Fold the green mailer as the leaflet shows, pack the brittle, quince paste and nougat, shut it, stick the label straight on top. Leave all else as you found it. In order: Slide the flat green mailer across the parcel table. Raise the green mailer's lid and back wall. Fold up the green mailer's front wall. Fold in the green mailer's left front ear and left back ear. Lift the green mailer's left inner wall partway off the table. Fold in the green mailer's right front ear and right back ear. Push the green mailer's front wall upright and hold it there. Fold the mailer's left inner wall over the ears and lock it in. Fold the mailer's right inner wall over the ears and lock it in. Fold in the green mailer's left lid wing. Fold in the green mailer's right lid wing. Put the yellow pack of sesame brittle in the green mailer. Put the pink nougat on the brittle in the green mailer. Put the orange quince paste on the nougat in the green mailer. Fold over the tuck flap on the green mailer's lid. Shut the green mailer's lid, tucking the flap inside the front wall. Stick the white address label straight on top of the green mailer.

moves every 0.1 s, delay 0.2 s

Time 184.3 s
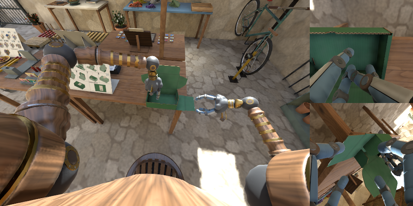C556 R586665360419550531453414518098t500441678i558500678m500558678r442500678e649635234 L499662380504600499422502438000t500473661i532495690m499465690r468497690e399563354

R501505500t500505500i496500500m500496500r505500500 L499513499t500498499
R501505500t500504501i496500501m500496501r504500501 L499512499t500499499m500502499
R500505499t500503501i498500501m500498501r502500501 L500511499t500498497
R501505499t500504500 L499510499t500499499m500502500
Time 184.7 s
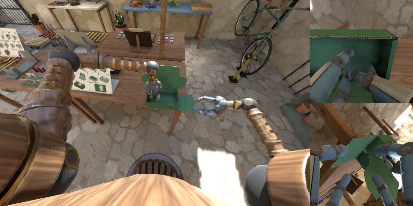C556 R586668361419550531453414518084t500447678i550500678m500550678r450500678e648635234 L499669380504600499422502438000t500473661i532495690m499465690r468497690e400568354

R501505499t500506500i495500500m500495500r505500500 L499509499t500498498m500499500
R501505499t500505500i496500500m500496500r505500500 L499508499t500501501
R501505500t500505500i496500500m500496500r505500500 L499508499t500498498m500503500
R501505500t500505500i496500500m500496500r505500500 L499506499m500502500e503502501
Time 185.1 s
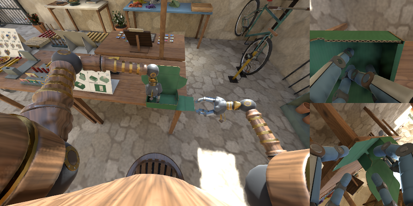C556 R587671361419550531453414518077t500451679i548500679m500548679r453500679e647637234 L499673380504600499422503438000t500473661i532495690m499464690r468497690e400571354

R500506500500499500500t500505500i496500500m500496500r505500500 L499505499t500499499
R497511500t500505500i496500500m500496500 L499504500m500505499
R492515500t500502499i498500499m500498499r503500499e496504504 L499505500
R486512501t500506498i491500497m500491497r510500497 L499506499
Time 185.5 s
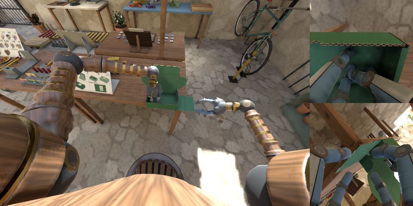C556 R588674361419550530453414518066t500458679i543500679m500543679r458500679e646637235 L499676380504600499422502438000t500473661i532495690m499464690r468497690e401572354

R481507501t500501500i499500500m500499500r501500500 L499508498r498499500
R477502502t500502500i498500500m500498500r503500500 L499510498t500499499
R477497502t500505498i493500498m500493498r507500497 L499512497r496498501
R486485501501500503500t500499501i501500501m500501501r497500501 L499512497i502500500
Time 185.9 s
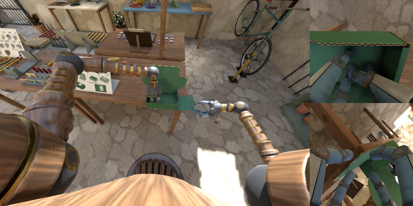C556 R581679362419550530453413517057t500462678i538500677m500538677r464500678e644640236 L499677381503600501422503438000t500474661i532495690m499465690r471498689e401573355

R495473500502499506500t500498501e501500501 Lr496498501
R498468500503496508500t500496502e503499505 Lr494498501
R496467500503494509500t500498501e501500510 Li501500500
R493468501503493510500e498502514 Lr494497501
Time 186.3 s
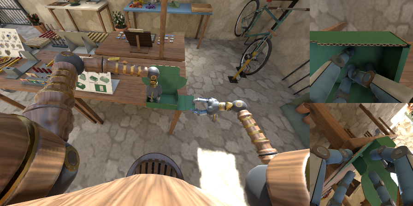C556 R576671363416545530458411515058t500460679i538500678m500538678r462500678e643641237 L499677381503600501422503438000t500474662i532495690m499465690r471498689e402573355

R490469501503492511500e497502516 Li500499500
R486471501503492511500t500502499e496503517
R483472502503493510500 Lr495496501
R480474503502494511500t500504498
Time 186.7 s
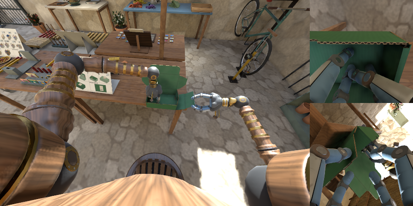C556 R573657363407530522470405507062t500457680i539500679m500539679r461500679e643641242 L499677381503600501422503438000t500474662i532495690m499465690r470498689e402573355

R478476503502495511500 Lm500503499r493496502
R475480503502495511500t500503499e488510515
R473483503501496511500e486511513 Lt500499499
R471487503501498511500e482515509 Lr492496502
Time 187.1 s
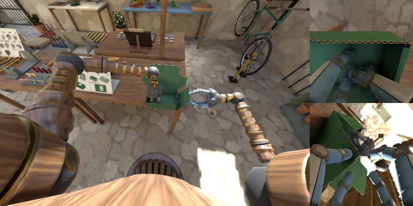C556 R564646363402515514485401502060t500460679i539500679m500539679r461500679e639644249 L499677381503600501422503438000t500474662i532495690m499465690r470497689e402573355

R472492504500500511500t500502500e480516505 Lm500502500r491495502
R479499505495503509500t500501500
R487504505489504506500 Li499500500
R494508505485504504500 Lr490495502
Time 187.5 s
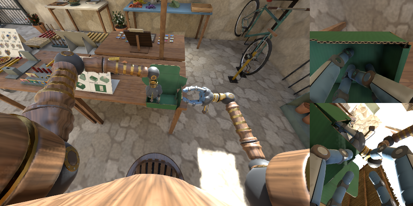C556 R553641365401499512501400502058t500462678i539500679m500539679r461500679e633650253 L499677381503600501422503438000t500474661i532494689m499465690r471497689e402573355

R498511506484505503500t500498500
R499512506483504502500e505497497
R499512506482502502500e509494502 Lr485495502
R499512507483500502500t500498501e508493507 Li501501500r486495502
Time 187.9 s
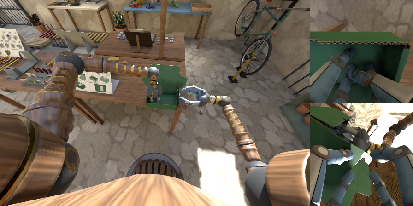C556 R551644368402497519508403524057t500462678i539500679m500539679r461500679e629652251 L499677381503600501422503438000t500474662i531494689m499464690r471497690e402573355

R499512508483499502500t500498501 Lr487495502
R499511508483497501500t500497501 Lm500504499
R499511508483496501500t500498501
R499511508483496502500t500498501e508489521 Lm500505499r486494501
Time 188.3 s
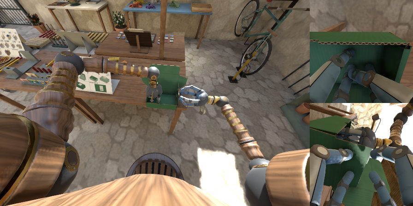C556 R551650371402499519510414550059t500461678i539500679m500539679r461500679e633649254 L499677381503600501422503438000t500474662i531495689m499465690r471497690e402573355

R498511507484496502500t500498501e506489521 Lm500503499
R498507504490497501500 Li502501501m500502499r485494501
Lr485494501
Lm500503499r484493501
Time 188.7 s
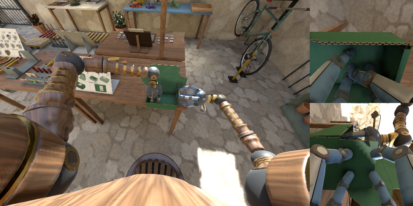C556 R550655374401500512508429570060t500460679i539500679m500539679r461500679e636644262 L499677381503600501422503438000t500474662i531495689m499465690r471497689e402573355

Lm500502500r483493501
R499500500500500499500t500498501i501500500m500501500r499500500 Li504501501r483494500
R498506503500500495500 Li505501501r481494500
R496512506499500491500t500497501i502500500m500502500r498500500 Li505501501r479493500
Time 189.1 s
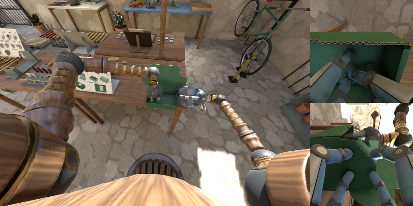C556 R551655374401501512508429570060t500460679i539500679m500539679r461500679e636644263 L499677381503600501422503438000t500474661i530494690m499465690r471497689e402573355

R496515507498500489500 Lr483494500
R496515506498500487500t500498500 Li506500501r484495501
R495512505499500486500t500500499e515480512 Li506500501m502503499
R495510503499501485500t500501499e517477512 Li507499501r488498502
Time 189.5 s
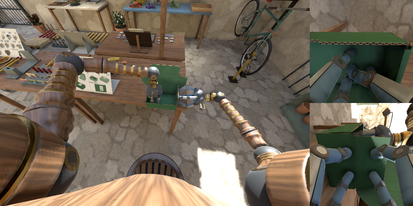C556 R550661376402514511498430572064t500457680i541500678m500541678r459500679e639640267 L500677381504600501422503438000t500474662i530496689m497466690r463493687e402573355

R496508502498501485500t500502499m499501501e517475512 Li508499501r489499503
R496507501498500486500m499500501e515475513 Li508498501m504503499r490500503
R496506500499500489500t500501500i497498500 Lm504504499r491501504
R497507499499500492500m497499500 Li507498502r491502504
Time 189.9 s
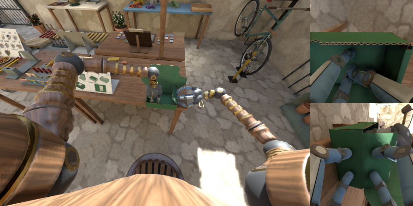C556 R549665378407534511484434573065t500458679i544502679m502542679r459500679e646631271 L499677381504600501422503438000t500474662i530496689m498466690r462493687e401573355

R499508499499500494500i496497500m496498500 Li508498502m501504499r491503504
R501508500499500496500m495497499 Lm500502499r490504503
R501507500i495495499m495496499 Li505498501m499501500r490505503
R500508500i494495499m494495499 Li504498501r490506503
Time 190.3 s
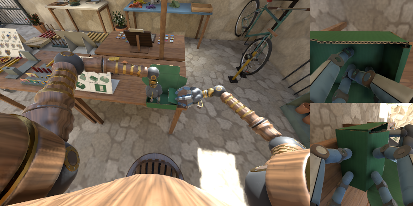C556 R549668378411544510477436574066t500459679i545503680m503544680r459500679e649625274 L499677381503600501421503438000t500474661i533495689m500467689r466492688e402573355

R500508499i494495498 Lm500501500r491507503
R500508499i494495498m494495498 Lm500501500r494507502
Ri494495498 Li504497501r491508503
R500505500i493494498 Lr491509502
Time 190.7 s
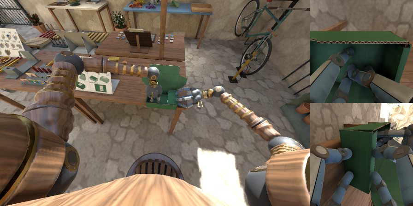C556 R549670378411544510477436574065t500459679i543502680m502544680r459500679e649626274 L499677381503600502421504438000t500474661i533496690m499466690r467493689e402573355

R499503500500500500500i492493498m493493498
R498501500500500502500t500499500i493493498r499500500 Li503497501r490510502
R498499500500500503500i493493498m493493498 Lt500498499r491511502
R498498500500500503500i494493498
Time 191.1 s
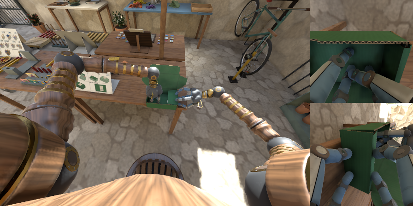C556 R549670378410543510478436574066t500459679i543502679m501544679r459500679e648626274 L500677381503600502421504439000t500474661i533495690m499465690r467493690e402573355

R498499500i495494498m495495498 Lt500499499i500497500r491511502
Lt500498498i498497499r491511502
Ri497497498 Lt500498498r492511502
Rm497498499 Lr490511502
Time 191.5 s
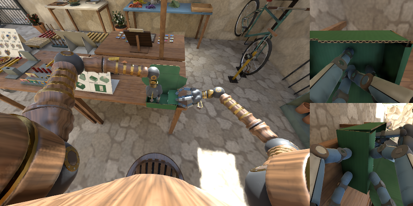C556 R548669378409539510481435574063t500458679i540498679m498540678r457499679e647629273 L500677381503600502421504439000t500473661i533494690m499465690r467495690e402573355

R498500500500500499500t500499500i499498499m497499499 Li504500500r490512502
R496498501501500493500m498500499r500502500e509483509 Lt500497498i506500501
R493496502501500486500t500499500i500499500m498501500r500503500 Li506501501r489512502
R492496502500500482500t500499500i501499500m499502500
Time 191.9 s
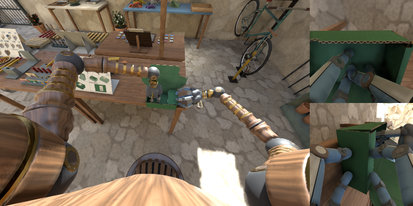C556 R548669378409541511480436574063t500457679i540498678m498540678r457499679e647628273 L500677381503600503421504439000t500473661i531493689m499464690r467495690e402573355

R492497501499500481500m500502501r499501500 Li505501501r489512501
R492498501499501481500i500499500m501502501r499500500 Lt500499499i504502501r488513502
R492499500500501482500t500499500i501500500m502503501r499499500e506452532 Lt500498498r490513501
R493500500500500482500m503502501 Lr491513501
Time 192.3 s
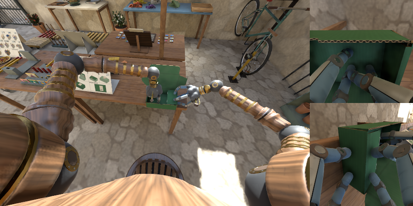C556 R546668378423563511464443574066t500456679i543498678m497542678r456501679e654612282 L500677381503600503421504439000t500472660i533493689m499464690r468495690e402573355

R493501500499500482500 Lt500498498i503502501m500502500r491513501
R494503500499501481500i500499500m501501500 Li503503501
R494505499500501481500 Lr493513501
R495507500500501482500e481466536 Lm500504499r494513501
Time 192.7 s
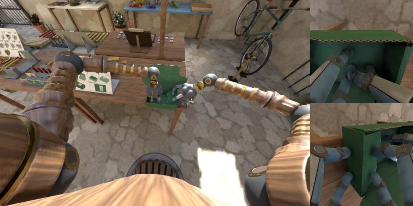C556 R544669379443581510451456575069t500455679i545500678m500544679r456500679e654591296 L500677381503600502421504439000t500472660i533493690m499463690r467496689e402572355

R496508500499501482500t500501499i499498500m500498499r502500499e476470537 Li502503500
R497508501498501482500t500501500i498498500m500499500r501500500e475473535 Lm500504499
R498509501498501483500t500503500i500499500m500498500r503500500 Li502504500r495514501
R500508501499501485500t500502499i496499499m500497499r504500499 Li501504500
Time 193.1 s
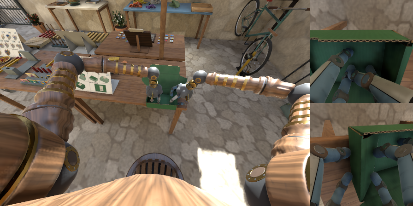C556 R543672379467594510442471576068t500456679i546501678m500544678r456500679e647576310 L500677381504600502421504439000t500472661i533494690m499464690r467496689e402573354

R502507500499501487500t500504499i492499498m500493498r507500498 Li500504500
R502506499499501489500t500505498i490499497m500491497r508500497 Lm500502499
R502505499499500491500t500505499i491499498m500491498r507500498 Lr495514501
R502504499499500492500t500505499i492500498m500492498r507500498
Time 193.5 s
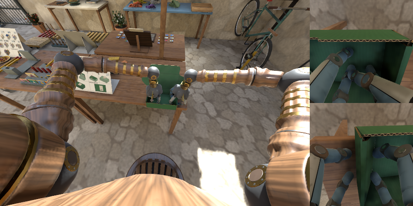C556 R544676379487599508439485578062t500459678i543501678m500541678r461500678e638569321 L500676381504600503421504439000t500472661i534495689m499464690r467496689e402572354

R502503499499501492500t500505499i492499498m499492498r506500498 Lt500499498i499503501m500499500r496514501
R504504499499501494500i491499497m498491497r506500498 Lm500498501
R505504499499500495500t500503499i490498497m498490497r505500498 Lt500499499
Rt500503499i490498497m498489497r504500499 Lt500498499i501503500r495515501
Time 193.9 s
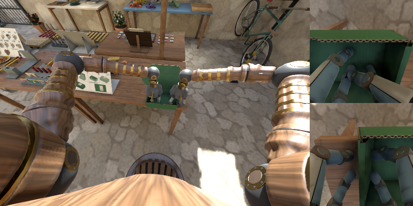C556 R545677379497600507438493578052t500466676i538502677m502537677r469500675e632566327 L500676381504600503421505439000t500472660i533495690m499464690r468496689e402572354

R505504500t500505498i487497496m497486495r506500498e496499503 Lt500502503i500503500m500503500
Rt500505498i486497496m497486495r506500498 Lt500499499m500504499r494515501
R504504499t500504498i485497495m497485494r505500498 Lt500498498i500503500m500505499
R503504499t500503499i484497494m497484494r504500498 Lt500498498i501503500m500506499
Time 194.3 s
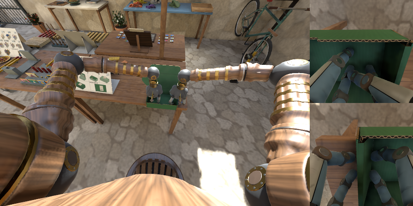C556 R545677379499600507438494578046t500470675i537503677m503535677r475500673e630565328 L500677381504600503421505439000t500472661i533495690m499461691r468496690e402573354

R503503499t500503499i484497494m497484494r504500498 Lm500504499
Rt500503499i484497493m497484493r505500497 Li500503500
Ri484497493m497484493r506501497 Lt500498498m500505499r494515501
Rt500502499i484496493m497483492r507501497 Li499503500m500503500
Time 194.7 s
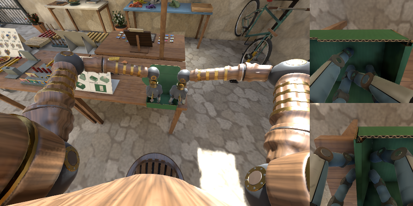C556 R545678379499600507438494578039t500474673i533503676m503532676r477499672e629565329 L500677381504600503421505439000t500472660i533495690m499463690r468496690e402573354

Rt500503498i483496492m497482491r508501496
Ri482496492m497481491r509501496 Li499502500m500505499r493516501
Rt500504498i482496491m496481491r510501495 Lm500504499
Ri483496491m496482491 Lt500498498i499502500m500503499r492516501
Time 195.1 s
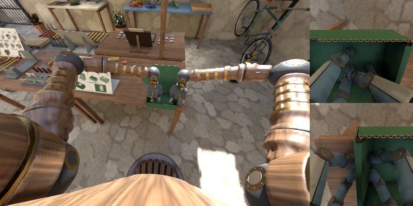C556 R545678379500600507438494578035t500476672i532504675m504530675r478499672e629565329 L500677381504600503421505439000t500472660i533495690m499462691r468496690e402573354

Rt500503499i484496492r509501495 Lt500499499m500504499r493516501
Rt500503499m497484492r509501495 Lt500499499
Ri487497493m497486492r509501495
R502500498500500499500t500502499 Lt500499499i500501500r496515500
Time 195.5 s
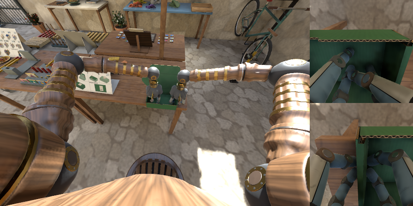C556 R545678379500600507438495578025t500479671i524503672m503523673r482499670e629566328 L500677381504600503421505439000t500472660i532496690m499463690r468496690e402573354

Rm497489494 Li501501500r497515500
R502500499
Ri491498495 Lt500500499r493515501
Li499501499
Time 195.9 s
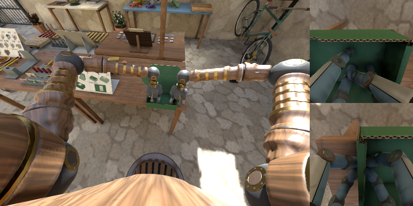C556 R545678379501600507438495578021t500480670i522503671m503521671r483499670e629565329 L500677381504600502421504439000t500472660i533496690m499463690r468496690e402573354

R503500498m497491495 Li499500499r493516500
Lt500500501i499500499m500503499r496516500
R504500499r507501496 Lt500499499r494516500
R504500499i490497495m497489494 Lt500499499i500499500r490516501
R505500499 Lt500499498i501499501m500501500
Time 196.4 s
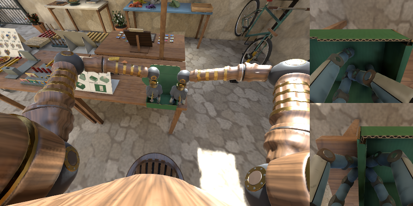C556 R546678379501600507438495578020t500481670i521503671m503521671r484499670e629565329 L500677381504600503421505439000t500473661i532496689m499465690r469496689e402573354

R505500499t500497501i494497497m497493496r502501499 Lt500501501r490516501
R505500499t500494503i498497499m497497498r497501501 Lt500499500i500499501r491516501
R505499499t500494503i499497500m497499499r495501502 Lr493516501
R506499499t500493504i504497502m497504502r490501505 Lt500500501m500503499
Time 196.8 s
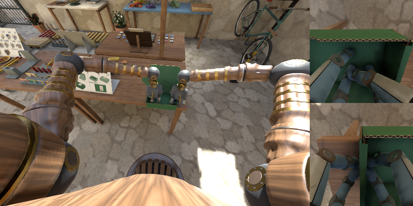C556 R546678379501600507438495578020t500481670i521503671m503520671r486499669e630566328 L500677381504600503421505439000t500473660i531495689m499464690r468496689e402573354

R506500499t500488506i512497506m496513506r482501508 Lt500497498i502499500
Rt500486505i515496506m496516506r480500508
R504501499t500490504i515496506m496515506 Li503498500m500502500r494516501
Ri511496503m496511503
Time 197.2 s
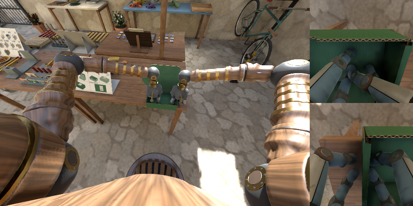C556 R547678378501600507438495578035t500471675i526504674m505526674r477500673e630565328 L500677381504600502421505439000t500473661i530495690m499464690r468496689e402573354

Rt500500501i502498501m497502501r499500501 Lt500499499m500502500
R498499500t500505498i491499497m499491497r508500498 Lm500503499
R497499500t500511495i482500493m500482493r516500494 Li503498501m500504499
R497500500t500516492i473500488m500474488r524500489 Lr495516501
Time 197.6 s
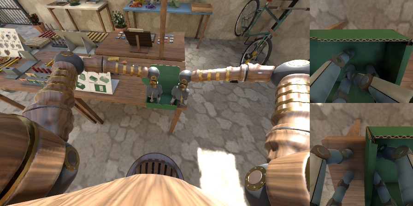C556 R548678378501600507438495578060t500462679i541500679m500541679r462500679e631565327 L500677381503600503421504439000t500472660i531495689m499463691r468497689e402573354

R498500499t500513494m499478490 Li503498501m500502500
R499499499t500511495i479499489m499479489r516500491 Li504498501
R500499500t500502500i489498495m499489495r503500499 Lr492516502
R501499500t500502499i488498493m499487493r504500498 Lm500504499
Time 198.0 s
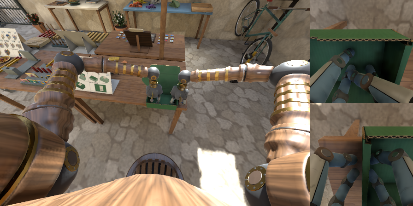C556 R547678378501600507438495578029t500477672i525502673m501525673r483500670e630566328 L500677381504600502421504439000t500472660i531495690m499463690r469496689e402573354

R500499499t500497502i495498498m498495498r499501501 Li505498501m500505499
R500499499t500501499i490498495m498490495r504501498 Lr490516501
R500499500t500498501i495498498m498496498r499501501 Li505498501m500503499r490515501
R500499500t500502499i491498495m498491495r504501498 Li506499501r489515501
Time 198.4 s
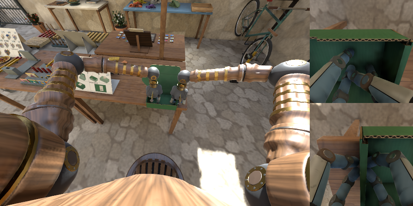C556 R546678378501600507438495578019t500480671i519502671m502519671r486499668e629566328 L500677381504600502421504439000t500472660i532494690m499464690r469497690e402573354

R500499500t500502499i490499494m498490494r505502497 Li504499500r491514501
Rt500507498i486499493m498486493r510502496 Lm500501500
R500499499t500507498i486499493m498486493r510502495 Lr491512502
Rr510502495
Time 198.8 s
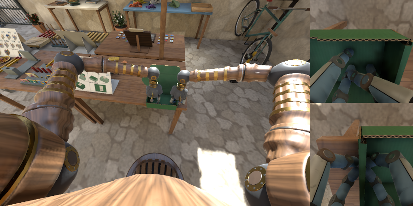C556 R546678379501600507438495578017t500481671i518501671m502518671r486498669e629566329 L500677381504600502421504439000t500472660i533494690m499464690r468499689e402573354

Ri487498493r511503494 Li502500500r491510502
Rm498487492 Li501500500r490510502
Lr491509501
Lr494509501
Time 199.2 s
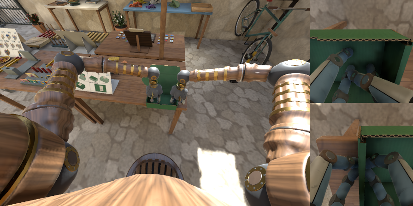C556 R546678379501600507438495578013t500484671i516502671m502516671r487497669e629566329 L500677381503600502421504439000t500472660i534494689m499463690r469500690e402573354

Lm500503499r491508501
Li500501500r488507502
R500502499r511504494 Lr486507502
R500503499 Lt500498498i500501501m500502500r488506502
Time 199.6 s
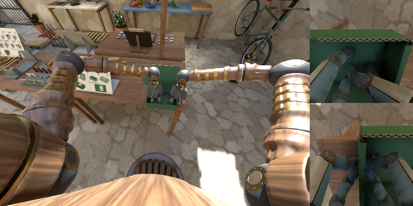C556 R546678379501600507438495578013t500484671i516502671m502516671r487497670e629566329 L500677381503600502421504439000t500472660i534494689m499463690r469499690e402573354

R500504499 Lm500502500r487506502
Ri488497493m497487492 Li500502501
Li501502501r487505502
R500503499t500501500i492496496m497492496r506505497 Lr486505501
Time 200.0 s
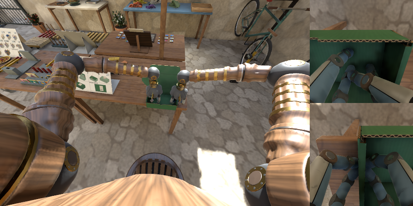C556 R546678379501600507438495578013t500484671i515502671m502516671r487497670e629566329 L500677381503600502421504439000t500471660i532493690m499463690r469499690e402573355

R500502499t500498501i496496498m497496498r502505499 Li504502501
R500501499t500499501i498498499m498498499r501503500 Li504503501r486504501
R500501499t500501500i499500500m500499500r501500500 Li504503501r486504501
R500500499t500501500i500500499m500500499r500500499 Lr485504501
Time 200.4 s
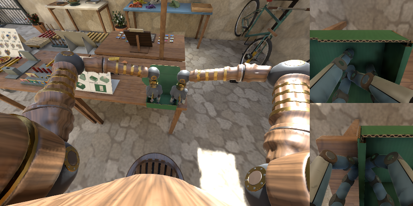C556 R546678379501600507438495578014t500483671i516502671m502516671r487497670e629566329 L500677381503600502421504438000t500471660i531494690m499463690r469498690e402573355

R499498499t500499499i501500500m500501500r499500500e499497501 Lr484503501
R499494498498500500500t500500499i499500499m499499499r501500499e496495503 Li505504500r484503501
R499485498496499500500t500500499i500499499m499500499r500501500 Li504504500r483502501
R499477497495497501500t500497500i503499500m499503500r497501500 Li505504500r481502501
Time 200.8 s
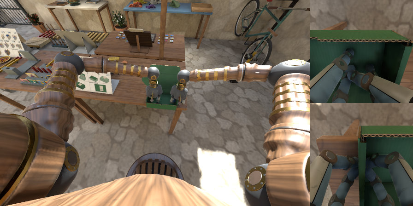C556 R546678379501600507438495578016t500482672i517503672m503518672r486496670e629565329 L500677381503600501421504438000t500471660i531494690m499463690r470498690e402573354

R499474496496492500500t500484504i517498504m498516504r481502505 Li504500500m500504499r479502501
R499474497497486500500t500486505i514498505m498513505r483503506 Li505498501r481502500
R498475497499483500500t500484505i520498505m499517505r480502506e500483499 Li505497501r482502502
R499478496499482500500t500491503i510499503m499510503r489502504
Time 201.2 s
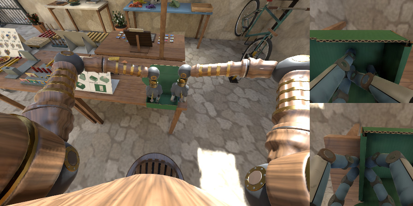C556 R546669377501600501433500574024t500478672i521502672m502522672r481497671e629561328 L500677381503600502421504438000t500472660i529497689m498463690r466498688e402572354

R499481496499482500500t500490502i511499502m500511502r489501502 Li505498500m504504500r486501503
R498487497500482500500i506499502m500508502r492501502 Li505497500m505504500r486500503
R499493497500482500500t500495501m500506501 Lt500499499i506497500r487500503
R499497497500482500500t500498501e500497500 Li501500500m506506499r487499504
